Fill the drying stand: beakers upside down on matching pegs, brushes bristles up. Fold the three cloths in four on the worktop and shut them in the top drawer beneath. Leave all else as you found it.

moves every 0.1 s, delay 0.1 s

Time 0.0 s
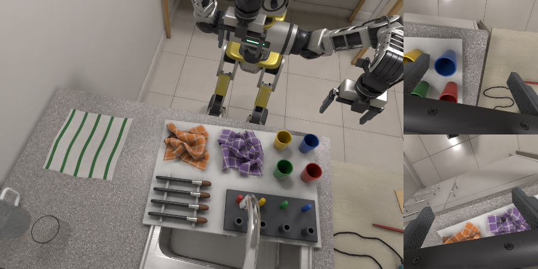C562 R535653409500600500595500467110e500623467 L611667355500600500594500467110e647637413

hold
R500499500 L500499500
R500495500e500495500 L500495500e500495500
R500489500e500489500 L500489500e500489500
R500484500e500483500 L500484500e500483500
R500480500e500480500 L500481500e500480500
R500476500e501479499 L500476500e499478500
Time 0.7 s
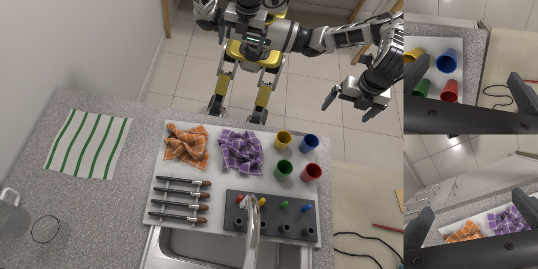C562 R535648409500600500595500467110e500617467 L611661355500600500594500467110e647630413

R500474500e501479499 L500474500e497478500
R500477500e501479499 L500477500e498479500
R500480500e500480500 L500480500e500480500
R500480500e500480500 L500480500e500480500
R500479500e500480500 L500479500e500480500
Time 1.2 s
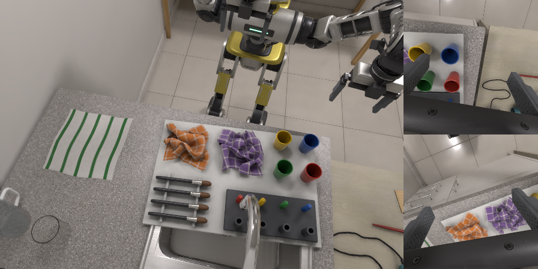C562 R535635409500600500595500467110e501605467 L611648355500600500594500467110e646619413

R500481500e500480500 L500480500e500480500
R500482500e499480500 L500482500e501480500
R500480500e500479500 L500481500e501480500
R500479500e500479500 L500478500e500479500
R500478500e500479500 L500478500e499479500
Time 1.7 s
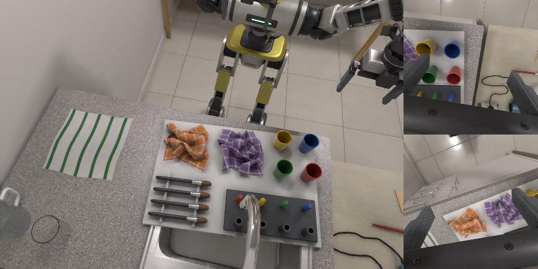C562 R535624409500600500595500467110e501594467 L611637355500600500594500467110e646608413

R500480500e500479500 L500480500e500479500
R500481500e500479500 L500481500e501480500
R500480500e500479500 L500480500e501480500
R500479500e500479500 L500479500e500479500
R500479500e500479500 L500479500e500479500
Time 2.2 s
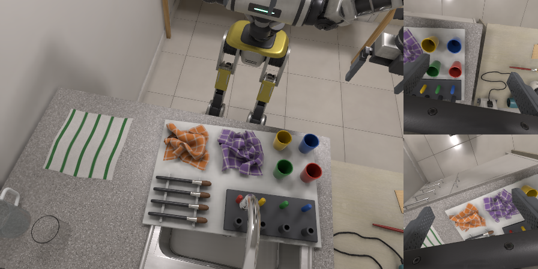C562 R535613409500600500595500467110e501583467 L611626355500600500594500467110e646596413

R500479500e500479500 L500479500e500479500
R500479500e500479500 L500480500e500479500
R500480500e500479500 L500480500e500479500
R500483500e499479501 L500482500e502480500
R500487500e498480502 L500486500e503482500
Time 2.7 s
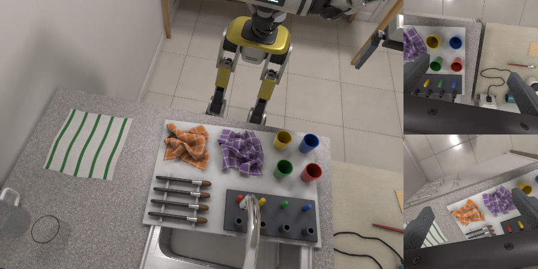C562 R535601409500600500595500467110e501571467 L611615355500600500594500467110e646585413

R500491500e498487501 L500492500e503489500
hold
hold
hold
hold
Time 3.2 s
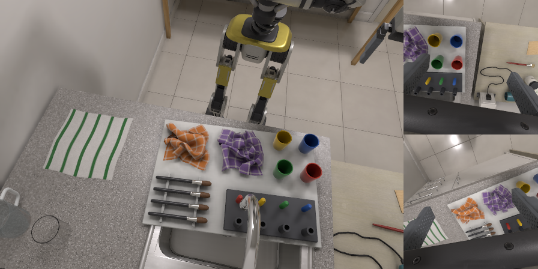C562 R535599409500600500594500467110e500568467 L611612355500600500594500467110e647582413

L500499500
B501500501
B506500509
B516500523
B527501539
L501501497 B536502552
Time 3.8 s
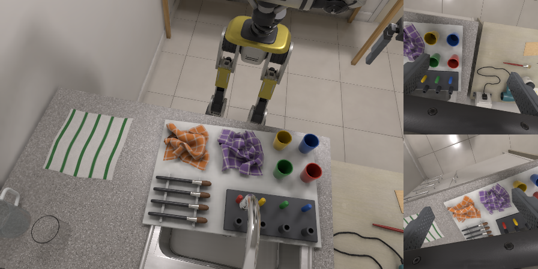C562 R538598401500600500596499473110e500568457 L618611353500600500596500473110e650582412

R501501497 L502501498 B543502562
B547503568
B549503571
B548503570
B545503566
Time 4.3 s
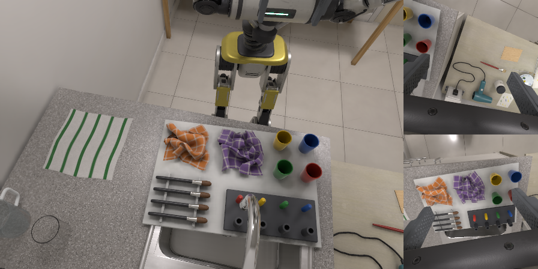C562 R555599370500600500600500499110e504568415 L645612343500600500600500498110e661582409

B539503558
B532502546
B522501532
L498499501 B512500518
R498499502
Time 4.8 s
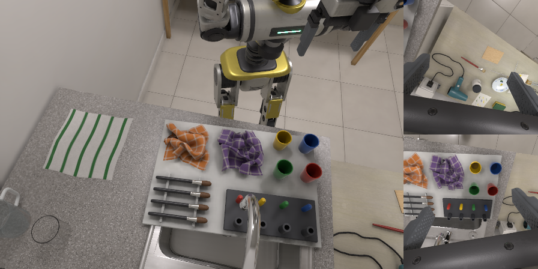C562 R570599354500600500599500514110e512568390 L663612341500600500599500514110e668582409

hold
hold
L500500499
hold
hold
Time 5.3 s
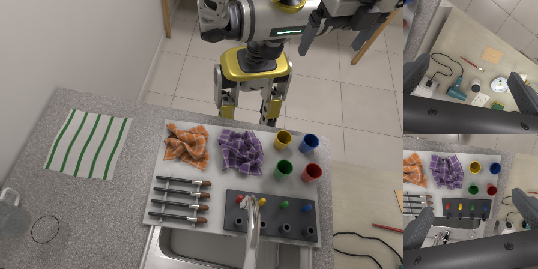C562 R570599355500600500599500514110e512568391 L662612342500600500599500514110e668582409

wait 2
L501500500
L503499502499499500500
L507498504499498500500
L510498506498497501500
L513498508498496501500e506499513
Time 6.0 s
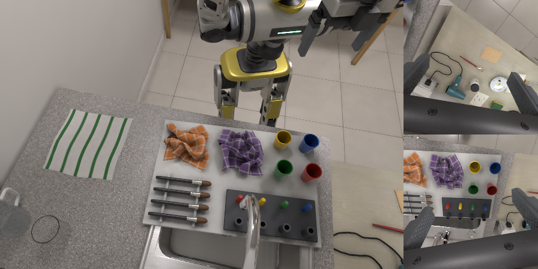C562 R569598355500600500599500514110e512568390 L664611343500600499599500516110e669583411

L516497510497495501500e506498516
L518497512496494501500e509500519
L520499514496493502500e512502521
L522500516496492503500e512503523
L524501517496492504500e513505525
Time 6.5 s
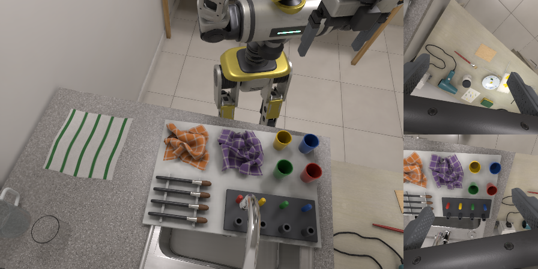C562 R570598354500600500599500514110e512568390 L673610350498600492596504526110e674583422

L524504518495492505500e515508527
L523507520495492506500e516511529
L521510520495492507500e516514529
L519514519495492508500e516517528
L516517517495493509500e516520527
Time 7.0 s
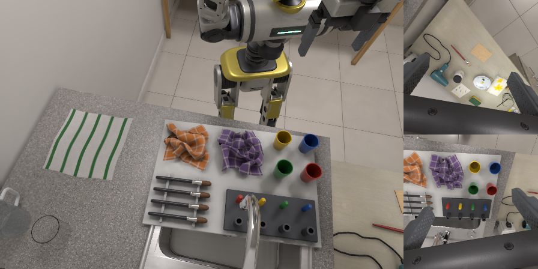C562 R570598355500600500599500514110e512568390 L685614360489598481590518540110e682590438

L511520515495494510500e516524526
L506523513495495511500e516527523
L501526509495497512500e515530520
L494527505496499513500e515533515
L486527501496501514500e514535510
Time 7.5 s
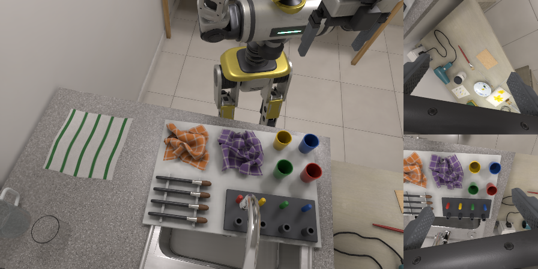C562 R570598355500600500599500514110e512568390 L688626367472591469580540544110e690605450

L479526497496502514500e513536506
L472524494496504513500e512537500
L465521492496507513500e510534496
L458519490496509512500e509534489
L453516489497510511500e508533482
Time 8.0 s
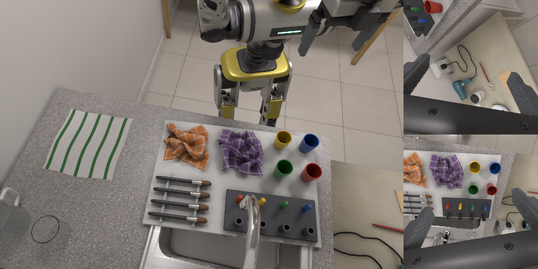C562 R570598354500600500599500514110e512568390 L673639364448577464570563534110e696625450

L449515489498511509500e507530475
L446517489500512507500e504529468
Re501499500 L443520489501513503500e501526460
L443523489503513498500e498521453
L445524489503512493500e494513450
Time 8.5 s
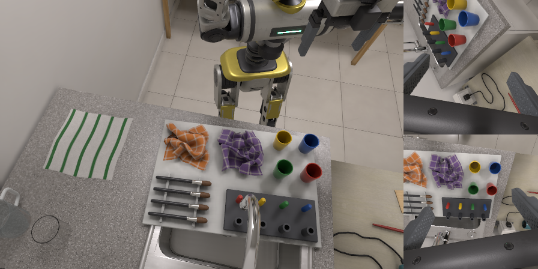C562 R570599354500600500599500514110e512568391 L645649356433570477568571517110e698639430

L450526491503511490500e489508449
L455525492501510488500e487503453
L459523494499509486500e483498454
L462520495498508485500e482494458
L465518496496508485500e478491459
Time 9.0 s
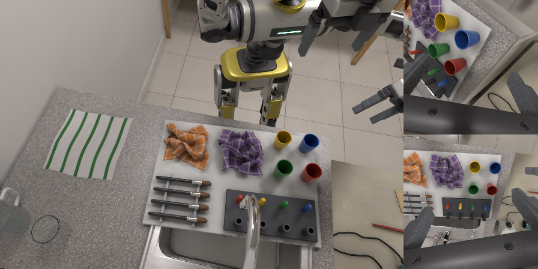C562 R570598354500600500599500514110e512568391 L619663351447584492584554505110e692640404

L469516497495507485500e479488464
L473514498494506485500e478487468
L477511498493506486500e479486473
L480510498492506487500e478484476
L483509498492505488500e478485479
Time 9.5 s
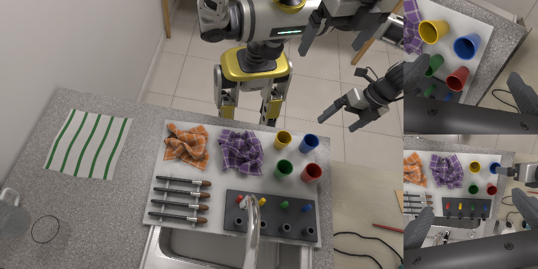C562 R569599354500600500599500514110e512568391 L604671348472595489596527490110e681633386

L486507498493504489500e479485482
L488506498493503490500e482488485
L491504498493503492500e485489489
L493503499494503494500e486489492
L495503499496502495500e490491494
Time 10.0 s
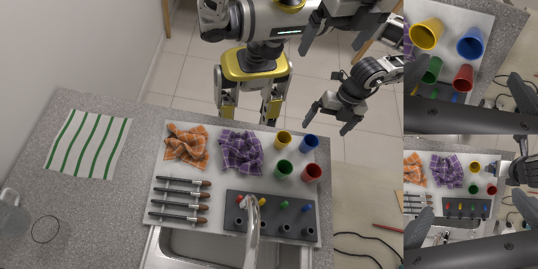C562 R569599354500600500599500514110e512568391 L598674347490597478598506481110e672626379

L496502499497502496500e492494495
L498501499498501497500e495496497
hold
L500500500
hold
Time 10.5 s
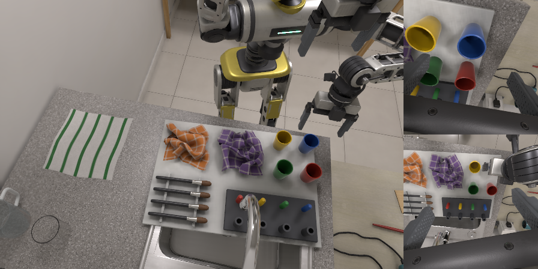C562 R569598354500600500599500514110e512568391 L596675346495597475598500479110e669624377

hold
R498503499500500498500 L499502500500500500496
R495506498499501496497e483503496 L499504499500500500486
R491511497498502493500e471506494 L499508499
R488516495497503490500e460510493 L499511499500501500486
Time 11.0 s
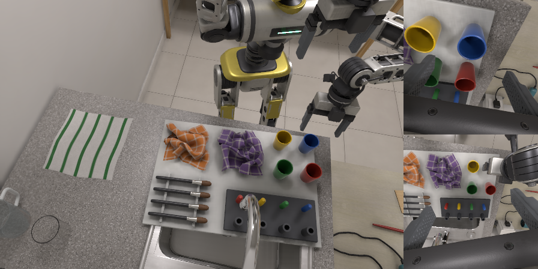C562 R568601354506600499599494513107e505569389 L596677346495597475598500479096e669625377

R485520494496503488500e452516491 L499514499
R483521494496503486495e448523491 L499517498499500500492
R482522494496504485500e449527493 L499517498
R482522493496504485500e452530495 L499516498
R482522493496504486500e455531500 L500515498
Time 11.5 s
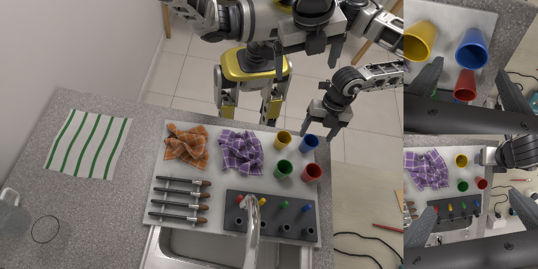C562 R559613350532594491595469507102e479582384 L595685345495596474598500478074e669629376

R482521493496504486495e459530506 L500515498
R482521494496503486500 L500514499
R482521494495503486500 L499514500500500501497
R482521493495504486500 L499512499500500500497
R482521493496504485495 L500510499
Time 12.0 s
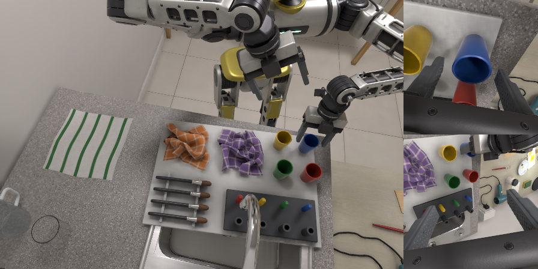C562 R549624345555581482583445504097e458600387 L595693345494596474598500478071e668633375

R481521493496504485500 L500507499500500500500
R481520493496504486500 L500504500
R484520493496503486500
R488520492497503486494
R493519491497504486500
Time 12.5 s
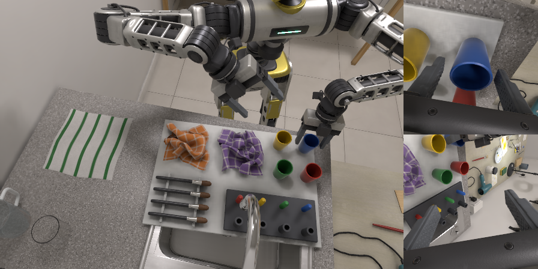C562 R540635341574562473565424503086e444623397 L595695344494596474598500478071e668635375

R498518490498505486497
R502517490498504485500
R503517489498504485496
R504517489499504485500
R504517489499504485496
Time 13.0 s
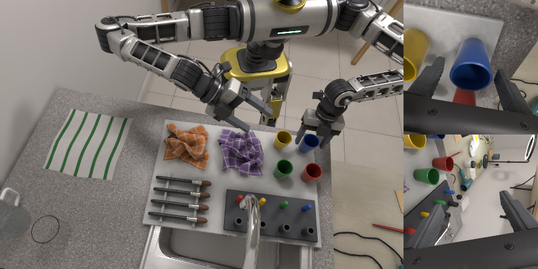C562 R541645335586538466541409500079e442634402 L595695344494596474598500478071e668635375

R504516489498504485500
R503515490498504486500
R501510493499504492500
R500504497
R500500500500500500500
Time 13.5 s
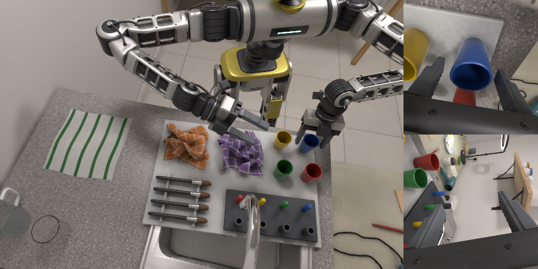C562 R543651331589521460523403499075e441636403 L595695344494596474598500478071e668635375

hold
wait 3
Re499501501
hold
Re499501501
Re499500501
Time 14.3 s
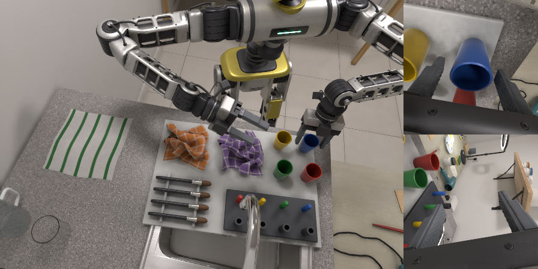C562 R543651331589521460523403499075e441636403 L595695344494596474598500478071e668635375

Re499500501
Re499500500
Re499500500
Re499500500
Re499500501
Re499500501
Re499500501
Re499500501
Re499500501
Re499500501
Re499500500
Re499500500
Re499500500
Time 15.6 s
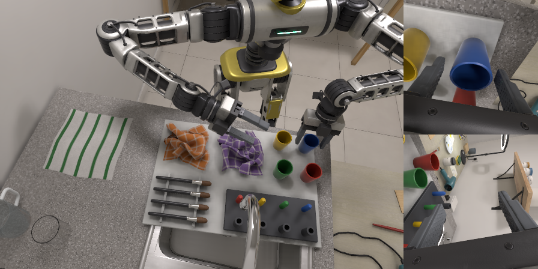C562 R543651331589521460523403499075e441636403 L595695344494596474598500478071e668635375

Re499500500
Re499500500
Re499500500
Re502536501
Re503544501
R500500500500500500497e505555501
R501505497499501495500e500501497
R502512492499503489495
R502516489499504487500
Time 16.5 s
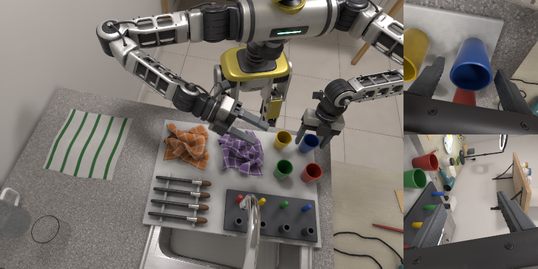C562 R543653330590517459518402499069e442638402 L595695344494596474598500478071e668636375

R502515490498504487500e508578503 L500500500e500495500
R501510492497503487500e530618517 Le499489499
R497508491497505486500e532618521
R485515485498510484500e532622532 Le500500499
R467525478
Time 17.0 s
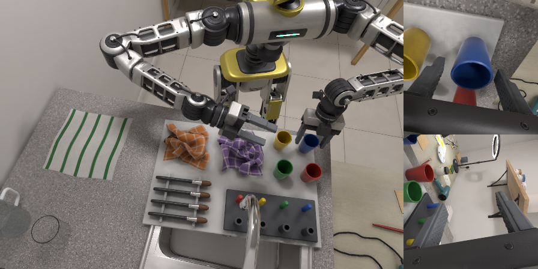C562 R554652333594512469514401503069e445645392 L595694344494596474598500478071e668634375

hold
hold
hold
hold
hold
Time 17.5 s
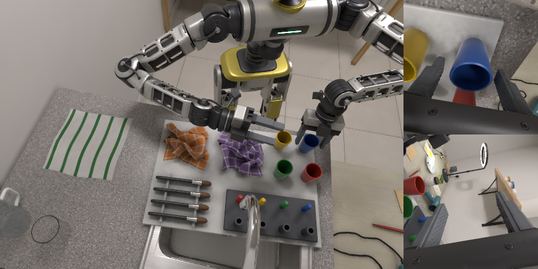C562 R551656329593500463501400503069e450671403 L595695344494596474598500478071e668634375

hold
hold
hold
hold
R500499501 L500500500
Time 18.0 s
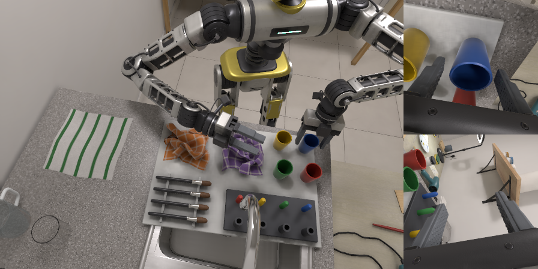C562 R544659326589500454500400500069e450673406 L595695344494596474598500478071e668634375

hold
hold
L500500500500500500497
hold
L500500500500500500497
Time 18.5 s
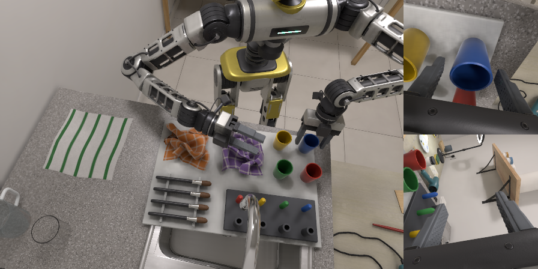C562 R544659326589500454500400500069e450673406 L595695344494596474598500478068e668634375

hold
L500500500500500500497
hold
L500500500500500500497
hold
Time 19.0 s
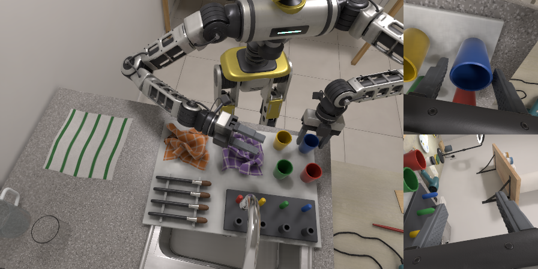C562 R544659326589500454500400500069e450673406 L595695344494596474598500478059e668634375

L500500500500500500497
hold
L500500500500500500497
hold
L500500500500500500497
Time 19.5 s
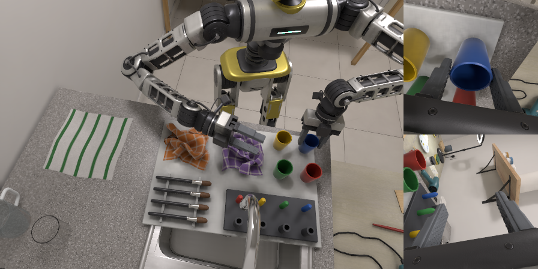C562 R544659326589500454500400500069e450673406 L595695344494596474598500478053e668634375

hold
L500500500500500500497
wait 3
L500496500
L500492500
L500485500
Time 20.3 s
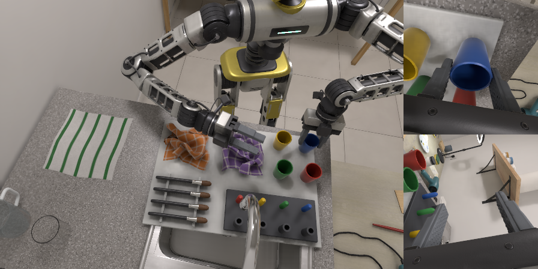C562 R544659326589500454500400500069e450673406 L595693344494596474598500478051e668634375

L500479500
L500473500
L500470500
L499471500500500502500
L497474499501500504500
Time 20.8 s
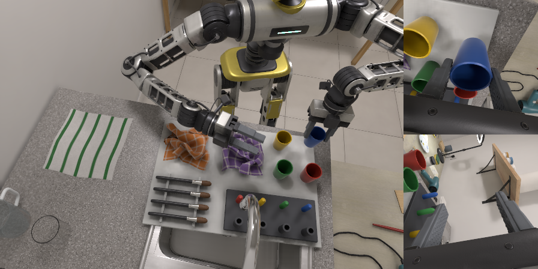C562 R544659326589500454500400500069e450673406 L595679344493596474598501478051e669627376

L495481497501499507500
L492487496501498510500
L490492495502498513500
L488495495502498515500
L487496494502498516500e509509506
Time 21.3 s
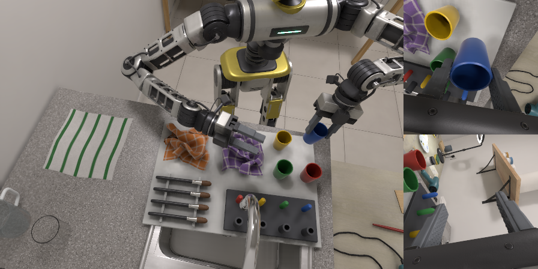C562 R544659326589500454500400500069e450673406 L591672342474594476596521481051e672629379

L487496494502498516500
L488496494503498516500
R500500500 L488496495503498516500
L488495494502498516500
L488495495502498516500
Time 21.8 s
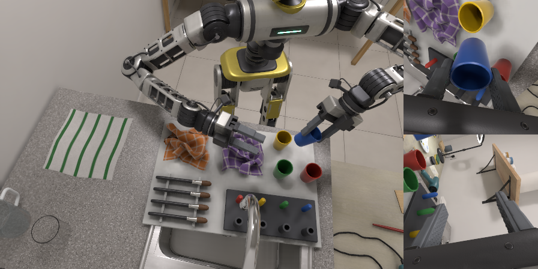C562 R544659326589500454500400500069e450673406 L584670339449583477586549486051e677636382

L488495494502498516500
L488495494502498516500
L488495494502498516500
L489495494502498516500
L488494494502498516500
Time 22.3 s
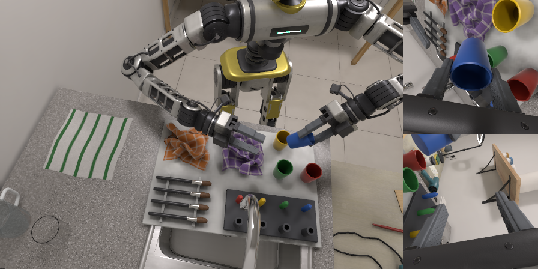C562 R544659326589500454500400500069e450673406 L578667335427564476567573490051e679645385

L488494495502498516500
L489494495502498516500
L490494494502498516500
L489494494502498516500e497516502
L489494494503498516500e497516502
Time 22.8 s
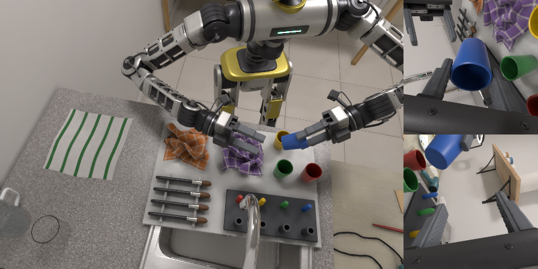C562 R544659326589500454500400500069e450673406 L572664332412540474543590494051e678654387

L490494494502498516500
L490493494502498516500
L490493494502498516500
L491494494502498515500
L492495494502498514500
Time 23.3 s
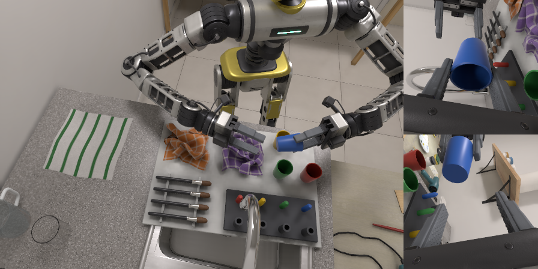C562 R544659326589500454500400500069e450673406 L567660328405513472514599498051e674666388

L494495495502498512500
L495496497501499509500
L497498498501499506500
L498499499
hold
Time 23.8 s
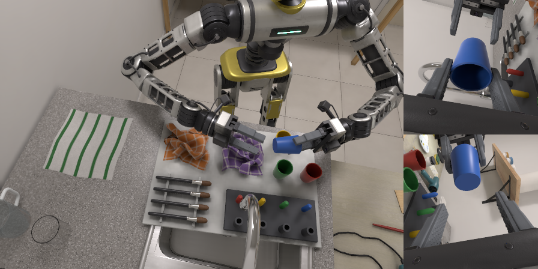C562 R544659326589500454500400500069e450673406 L564659326405500470500600500051e670675389

hold
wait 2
R502500500
R505500500500500500497
R509500500
R513500500
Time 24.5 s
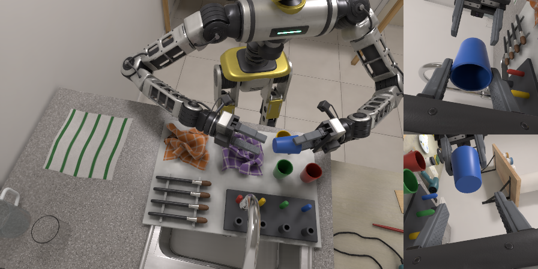C562 R546659326589500454500400500066e450672405 L564659326405500470500600500051e670674389

R516500500
R518500500
R519500500
R519500500500500500497
R517500500
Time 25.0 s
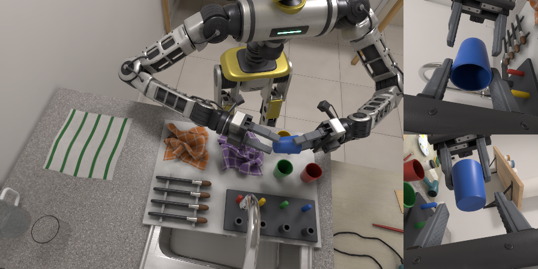C562 R556659327589500454500400500066e450667396 L564659326405500470500600500051e670674389

R514500500
R510500501
R507500501
Re502502498
hold
